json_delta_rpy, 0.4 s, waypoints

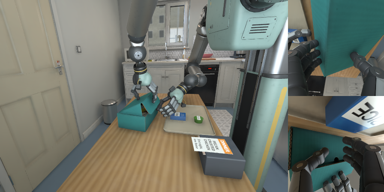R 379 15 54, 73 38 -58, -46 89 0, 30, tips 0 -25 144, 23 23 147, 0 23 146, -23 23 146. L 460 17 128, -10 -29 -95, 98 -22 -3, 65, tips 0 41 145, 23 -44 147, 0 -42 147, -23 -40 146. Base. Camera 424 684 359, 6 -95 -32, -100 -5 -4

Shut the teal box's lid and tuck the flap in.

{"right": {"position": {"x": 0.2, "y": 0.1, "z": 0.4}, "grip": 0.23, "thumb": {"thumb_x": 0.0, "thumb_y": -0.1, "thumb_z": -0.1}, "index": {"index_x": 0.0, "index_y": 0.0, "index_z": -0.1}, "middle": {"middle_x": 0.0, "middle_y": 0.3, "middle_z": 0.1}, "ring": {"ring_x": 0.0, "ring_y": -0.9, "ring_z": 0.0}}, "left": {"position": {"x": 8.3, "y": -1.8, "z": 9.0}, "rotation": {"roll": 0.1, "pitch": -2.7, "yaw": 1.6}, "grip": 0.40, "thumb": {"thumb_x": 0.0, "thumb_y": -9.3, "thumb_z": -0.6}, "index": {"index_x": 0.0, "index_y": 7.6, "index_z": 0.0}, "middle": {"middle_x": 0.0, "middle_y": 7.8, "middle_z": 0.1}, "ring": {"ring_x": 0.0, "ring_y": 8.1, "ring_z": 0.1}}, "base": {"forward": -0.4, "left": 0.3, "turn_left": 0.0}}
